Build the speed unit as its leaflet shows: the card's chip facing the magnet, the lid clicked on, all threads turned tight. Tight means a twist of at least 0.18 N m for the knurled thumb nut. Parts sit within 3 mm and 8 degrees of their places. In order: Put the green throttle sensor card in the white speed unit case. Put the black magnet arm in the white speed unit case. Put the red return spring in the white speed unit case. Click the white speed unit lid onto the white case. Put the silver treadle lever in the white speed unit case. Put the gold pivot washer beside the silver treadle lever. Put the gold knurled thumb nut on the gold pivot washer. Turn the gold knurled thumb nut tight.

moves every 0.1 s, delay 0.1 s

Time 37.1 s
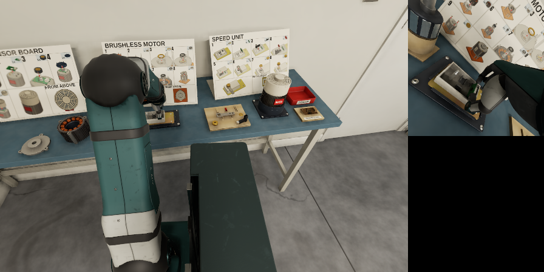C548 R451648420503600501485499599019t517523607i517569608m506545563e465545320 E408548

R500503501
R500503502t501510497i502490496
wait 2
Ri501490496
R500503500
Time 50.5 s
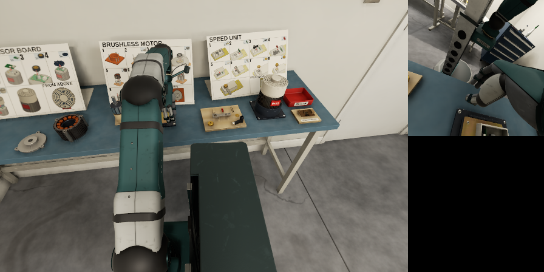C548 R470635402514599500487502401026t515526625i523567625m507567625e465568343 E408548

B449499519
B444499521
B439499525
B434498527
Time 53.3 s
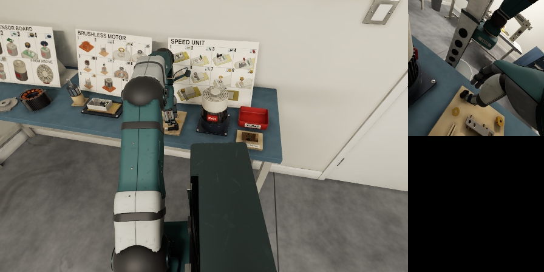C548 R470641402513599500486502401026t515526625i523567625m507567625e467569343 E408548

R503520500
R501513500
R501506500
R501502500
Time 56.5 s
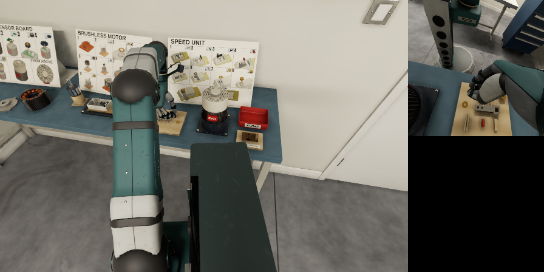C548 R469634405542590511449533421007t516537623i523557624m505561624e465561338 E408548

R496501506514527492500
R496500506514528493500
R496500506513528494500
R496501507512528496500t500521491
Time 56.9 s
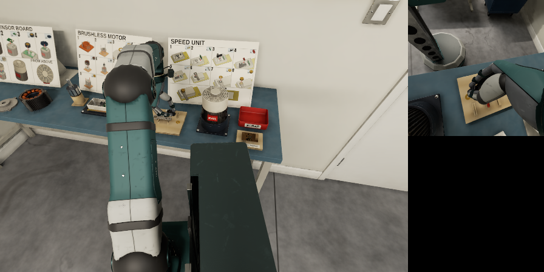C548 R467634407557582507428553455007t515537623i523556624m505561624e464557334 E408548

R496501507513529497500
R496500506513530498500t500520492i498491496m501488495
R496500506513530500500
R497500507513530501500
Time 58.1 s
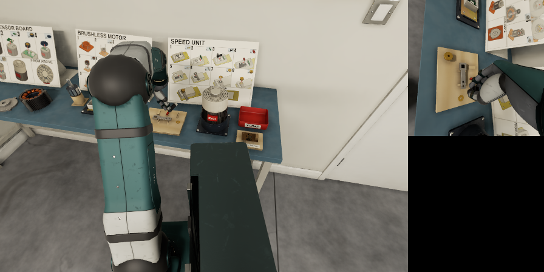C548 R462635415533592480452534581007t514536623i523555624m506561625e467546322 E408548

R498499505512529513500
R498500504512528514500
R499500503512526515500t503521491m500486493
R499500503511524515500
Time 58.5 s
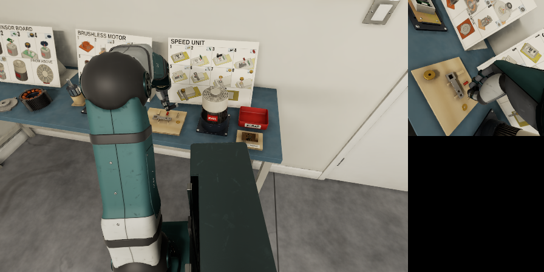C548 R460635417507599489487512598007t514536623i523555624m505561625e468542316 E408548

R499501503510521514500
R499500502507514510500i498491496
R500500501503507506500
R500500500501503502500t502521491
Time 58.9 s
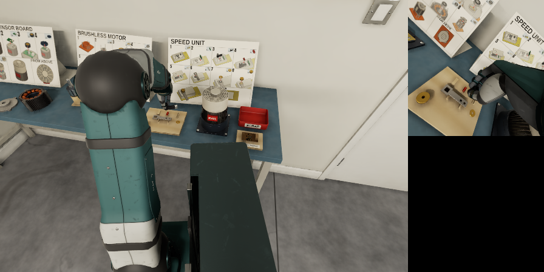C548 R459635419488599501512500599007t515537623i523555624m505561625e468540312 E408548

Rt502522491
R500500500i498491496m500485493
hold
B500500499
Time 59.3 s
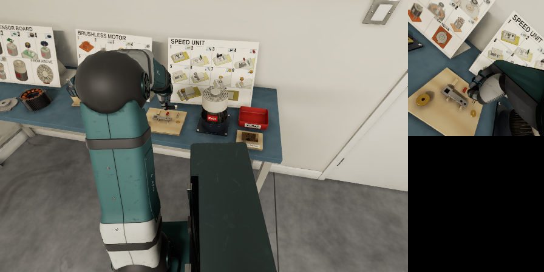C548 R459635419487599502513500599007t514536623i523555624m506561624e468540312 E408548

B504500498
B510500496
R498500500 B518500494
Rt503521491m499486493 B525500491
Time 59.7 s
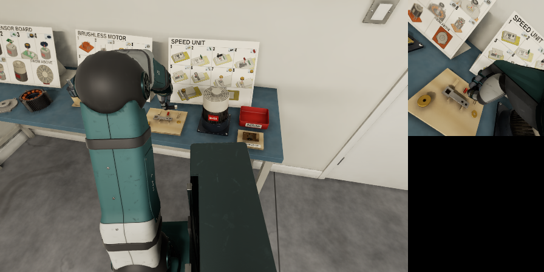C548 R458635419487599502513500599007t514536623i523555624m506561624e469540312 E408548

B532500489
B538499486
B545499483
B551499483
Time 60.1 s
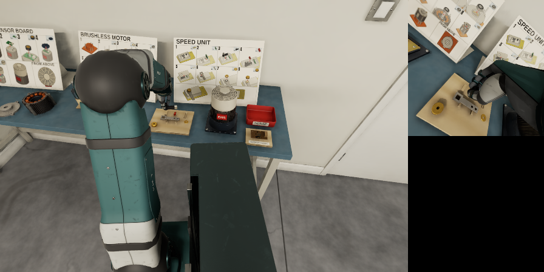C548 R458635419487599502513500599006t515536623i523555624m505561624e470540312 E408548

Rt502522491m500485493 B556499482
B560499479
R501500500 B564499478
B568499476
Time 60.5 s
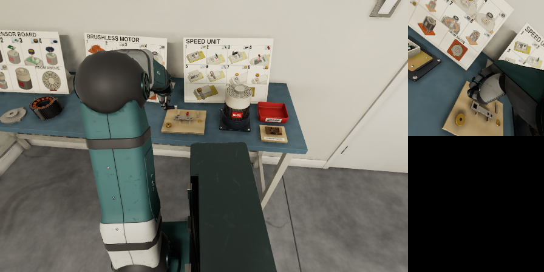C548 R458635419487599502513500599006t515536623i523555624m505561624e471540312 E408548

B570498475
B571498474
B572498476
B573498476
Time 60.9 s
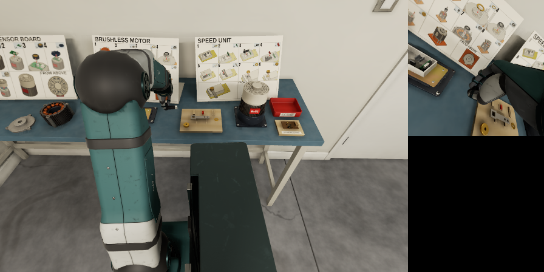C548 R459635419487599502513500599006t515536623i523555624m505561624e472540312 E408548

B572498476
B571498476
B569499477
B566499478
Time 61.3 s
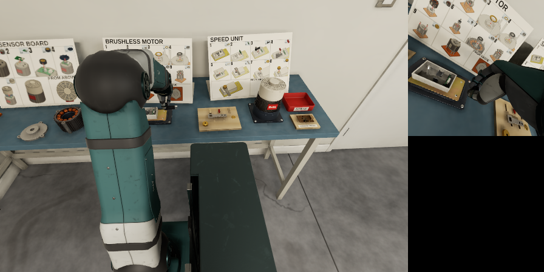C548 R459635419487599502513500599006t515536623i523555624m505561624e472540312 E408548

B562499478
B557499479
B553499481
B547499483
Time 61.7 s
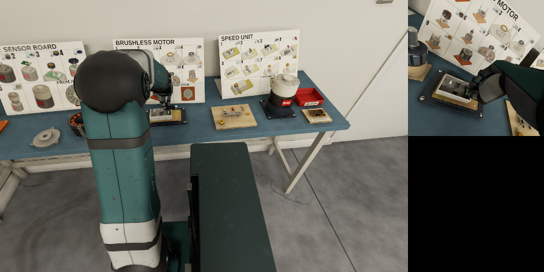C548 R459635419487599502513500599006t515536623i523555624m505561624e471540312 E408548

R500500500 B541499486
B535499489
B528499491
B521499493
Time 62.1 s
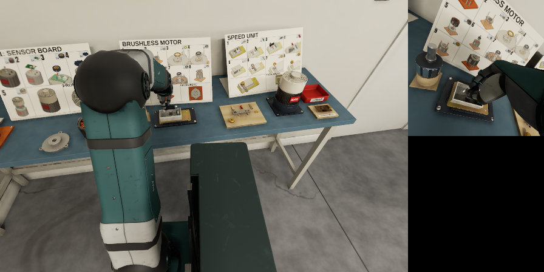C548 R459635419487599502513500599006t515536623i523555624m505561624e470540312 E408548

B514500496
hold
hold
hold
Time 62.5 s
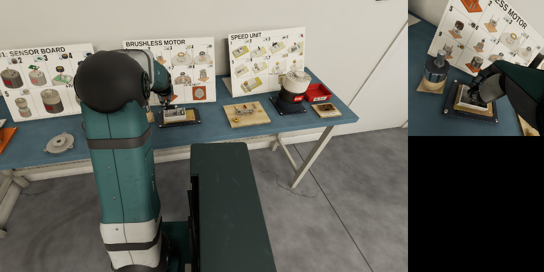C548 R459635419487599502513500599006t515536623i523555624m505561624e469540312 E408548

hold
hold
hold
hold
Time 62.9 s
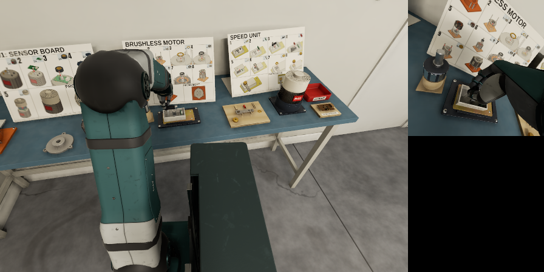C548 R459635419487599502513500599006t515536623i523555624m505561624e468540312 E408548

Rt501521491m500485492
hold
hold
R500501502500498498500
R501502503499496497500t502523490
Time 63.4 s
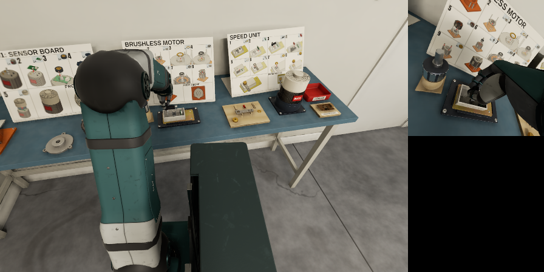C548 R459635419487599502513500599006t515536623i523555624m505560624e468540312 E408548

R501504503499495496500
R501506503499496497500
R500508502
R500509501500499499500
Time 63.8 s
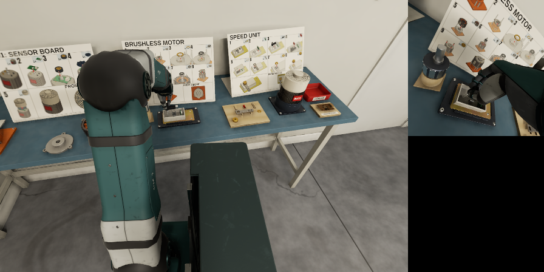C548 R459637420492600500507501600006t515536623i523555624m505561624e468541315 E408548

R500507500
R500504499
R500502500
R500502500
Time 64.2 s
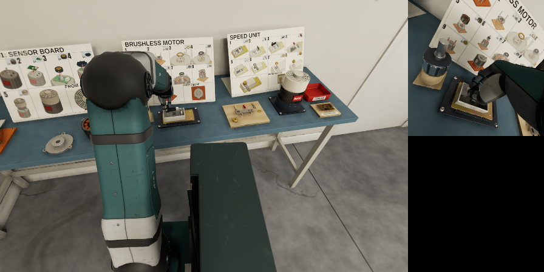C548 R459640420492600500506501600006t515536623i523555624m505561624e468542316 E408548

R500502500
R500502499
R500502499
R501503499
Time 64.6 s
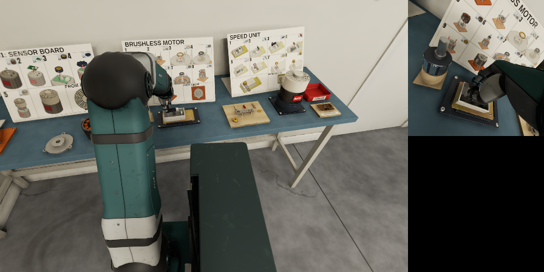C548 R459641420492600500506501600006t515536623i523555624m505561624e468542316 E408548

R500506500
R500508500
R499509500
R500507499
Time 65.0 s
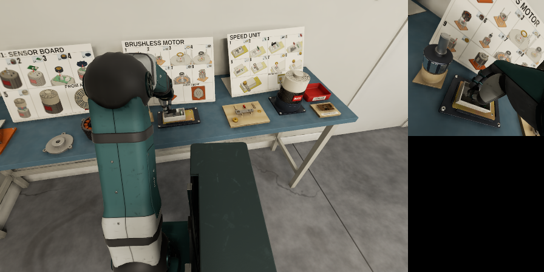C548 R459643420492600500506501600006t515536623i523555624m505560624e468543317 E408548

R499506499500498499500
R499504500500497498500
R500503500500501501500t501523490i498490496m500484492
R501502500500506504500
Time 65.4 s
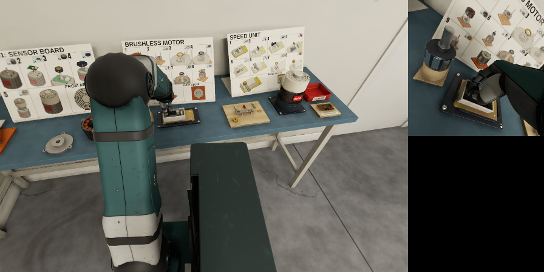C548 R459645420494600500504500600006t515536623i523555624m505561624e468544318 E408548

R502502500500506504500
R501503499500504503500
R500504499
hold
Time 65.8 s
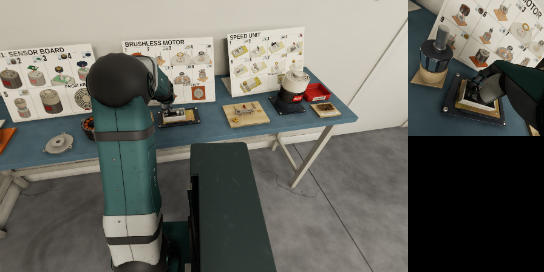C548 R459646420489599501511501599006t515536623i524555624m506561624e468544319 E408548

R500501500t501522491m500485492
hold
hold
Rt501522491i497491496m499486493
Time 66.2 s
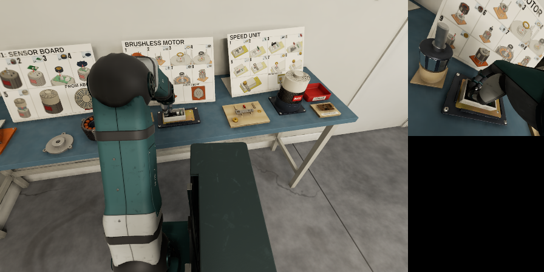C548 R459647421489599501511501599007t515536623i524555624m507561624e468544319 E408548

Rt500516494i498494497m499490495
Rt500506498i500498499m500496498
Rt500499500i501501500m500501500
Rt500498500i501502500m500502500
Rt500499500i500501500m500501500
Rt500498500i500502500m500502500
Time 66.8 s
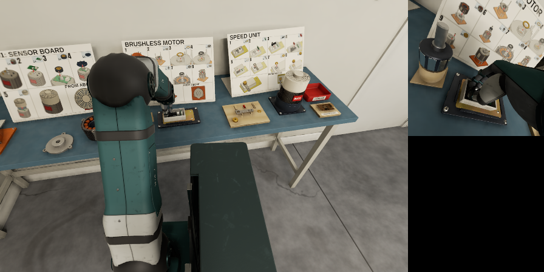C548 R459647420489599500511501599011t515534624i524557624m507563624e468544319 E408548

R500499500t500497500i500503500m500502500
Rm500502500
R500499500t500497500i500503500m500501500
Ri500504501m500499501
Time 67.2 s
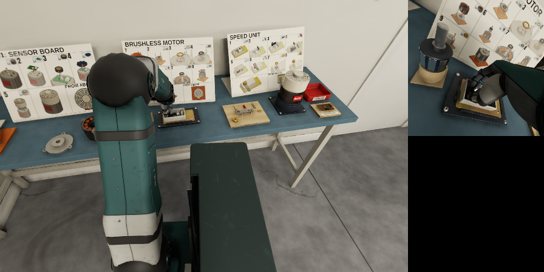C548 R459647420489599500511501599016t515531624i524560624m507565624e468544319 E408548

Rt501498501i500504501m500499501
R500499500t501495501i500507501m499504501
R500497500
R500494499t500495500
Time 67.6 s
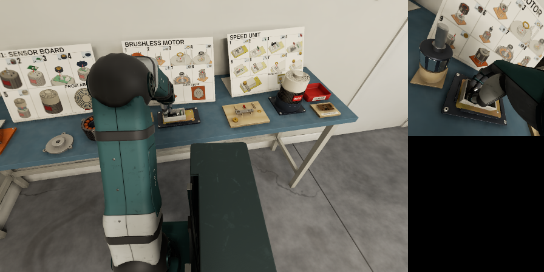C548 R459647421489599501511501599021t515529624i524565625m507565625e468544319 E408548

R500486497t500495500i500502500
R500478496t500498500
R501473494
R501472493t500501500
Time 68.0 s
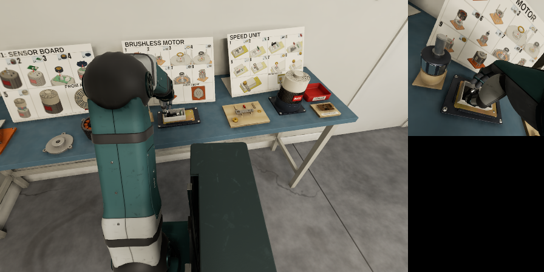C548 R459641420489599501511501599030t515523624i524569625m506569625e468542316 E408548

R500481495499500500500
R500492498
hold
R500500500
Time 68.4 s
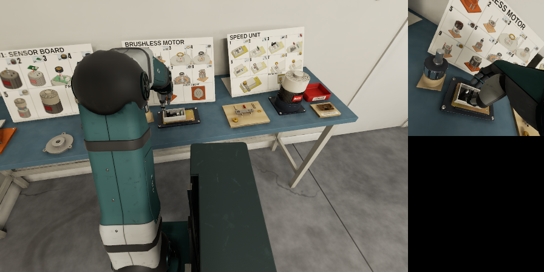C548 R460633417489599500511501599030t515524624i524569625m506569625e469539311 E408548

hold
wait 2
Rt499496501i499506502m500496498
Rt499485502i497518503m499483486
Rt500473501i497528501m499476469
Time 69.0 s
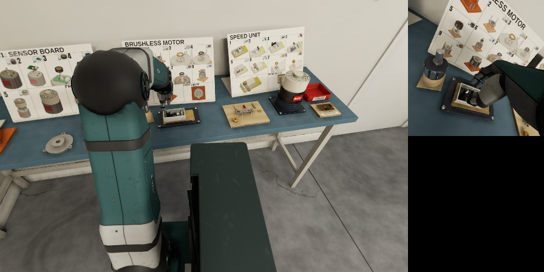C548 R460633417489599500511501599031t515524624i524570626m506568625e469539311 E408548

Rt500470498i495529497m500479460
Rt501477497i494519496m501492468
Rm501499480
Ri497503499m501500491
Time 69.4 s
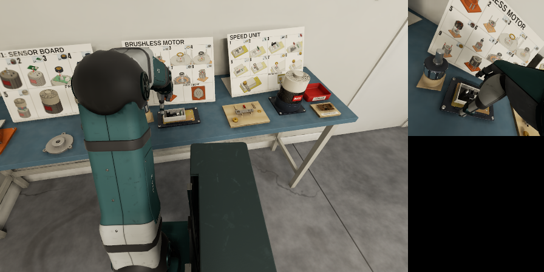C548 R460633417489599500511501599065t515493624i519603625m506543584e469539311 E408548

Rm500500495
hold
R500500500501500500500t499510501i499495501m500500499
R501500501503500500500t500516500i500484500
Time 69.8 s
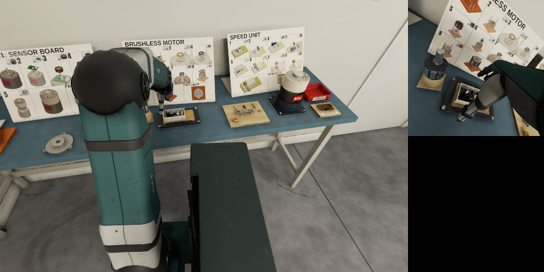C548 R460633417489599500511501599072t515488623i516606624m506544574e469539311 E408548

R502500502506499499500t500515499i500484498
R504501503510498498500t500511493i500487493
R505502504515498498500t500512486i500487483
R506503505517498497500t501511485i501489486
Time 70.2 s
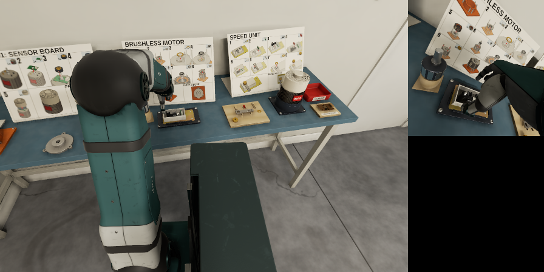C548 R461633419490599509510492599045t515505622i516587622m506544574e469538310 E408548

R506503506518498497500t501512489i501490491
R507503506518498496500t501512495i501490498
R507503506518499496500i501489499
R507503506518499496500t501509499i501494499
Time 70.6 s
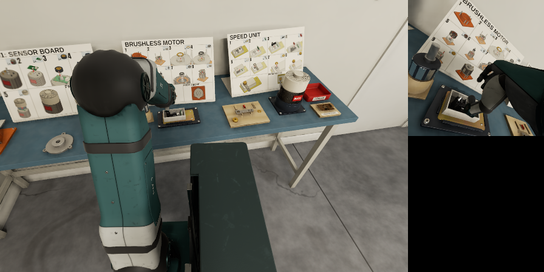C548 R463634422494594534506467594023t516520607i516573608m506544574e470538309 E408548

R506504506518499496500t500502499
R505503505516499496500t500503498i501493497m500500498
R504502504513500497500t500499500i500498500m500500501
R503502502508500498500t501502500m500500501
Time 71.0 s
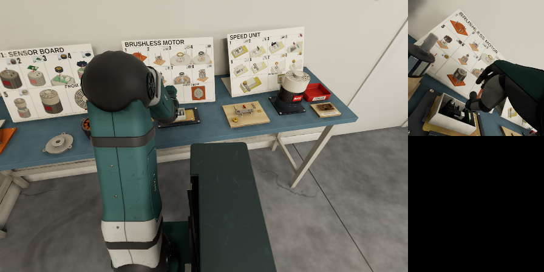C548 R466635425499583556502444583012t517527606i518566607m506543574e470541314 E408548

R501502502504500499500t501505499i501496499m500500499
Rt500501500i500501501m500501500
R500500500
Rm500500501
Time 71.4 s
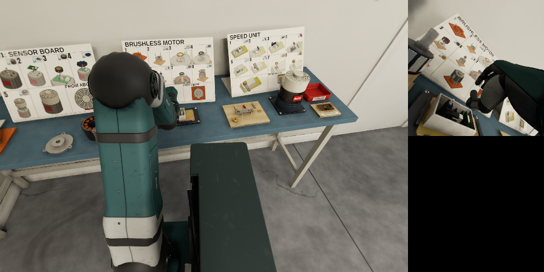C548 R467635427500578563501437578007t518530605i518562606m506544573e470543317 E408548

hold
hold
B495500500
B486500501
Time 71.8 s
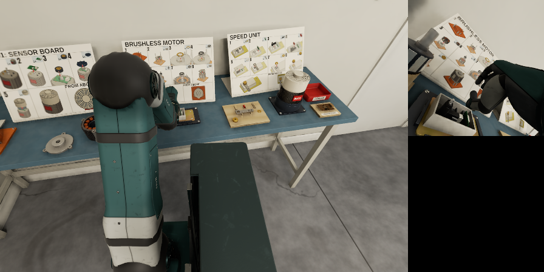C548 R467635426500578563501437578010t517529606i518565608m506544574e470543317 E408548

B475500503
B465500504
B456500504
B449500505
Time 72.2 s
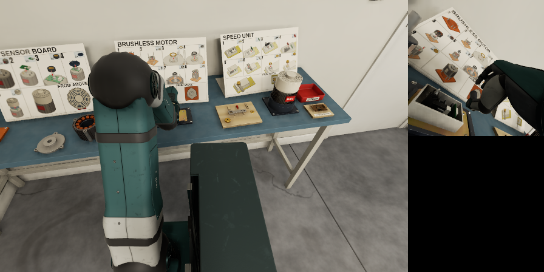C548 R467635427500578563501437578010t517529606i518565608m506544574e468543317 E408548

B442500506
B437499506
B434499506
B432500505
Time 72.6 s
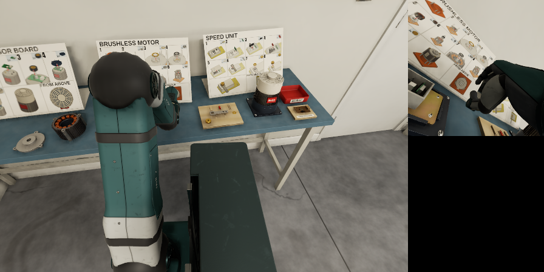C548 R467635426500578563501437578010t517529606i518565608m506544574e467543317 E408548

B431500504
B433500506
B435499506
B440499506
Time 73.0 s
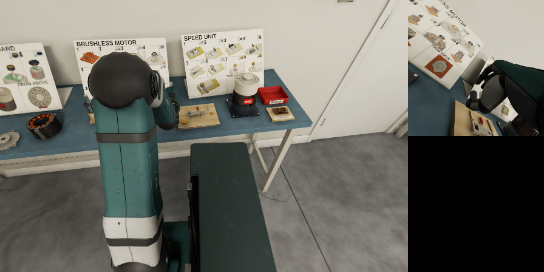C548 R467635426500578563501438578010t517529606i518565608m506544574e467543317 E408548

B447500504
B454500502
B462500503
B471500503
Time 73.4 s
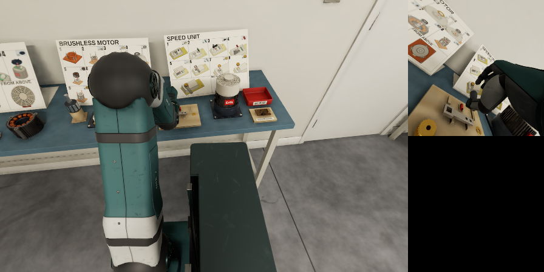C548 R467635426500578562501438578010t517529606i518565608m506544574e468543317 E408548

B482500501
hold
hold
hold
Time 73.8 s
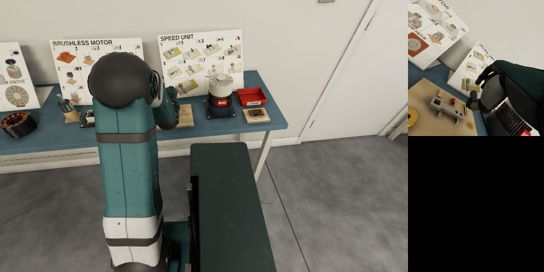C548 R467635426500578562501438578010t517529606i518565608m506544574e470543317 E408548

hold
hold
hold
R500501502497500499500
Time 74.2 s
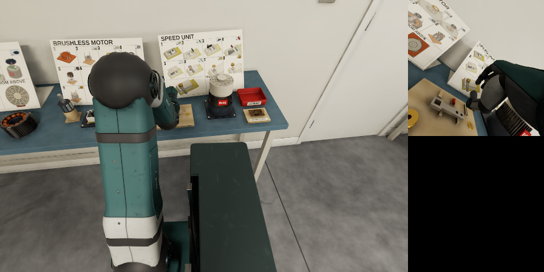C548 R467635426500578562501438578010t517529606i518565608m506544574e470543317 E408548

R499502503494499499500
R498502506489499498500
R498503508485498497500
R498504509483498496500
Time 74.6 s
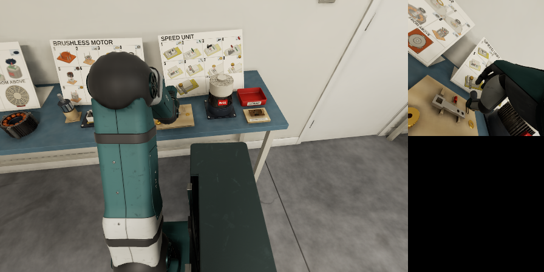C548 R466637428501585553498447585011t517529606i518565608m506544574e470542316 E408548

R498505510482497496500
R498505510482497496500
R498505510482497497500
R498505510482497497500
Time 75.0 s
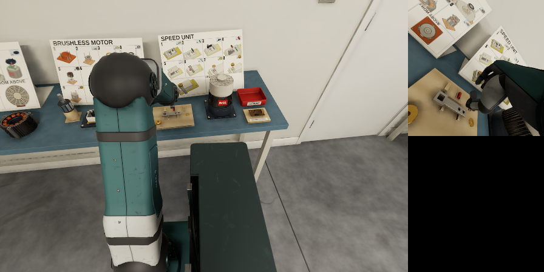C548 R466639431505596529492472596011t517529606i518565608m506544574e470543318 E408548

R498505510482497497500
R498506509482496497500
R498506509483496497500
R498504507487497498500
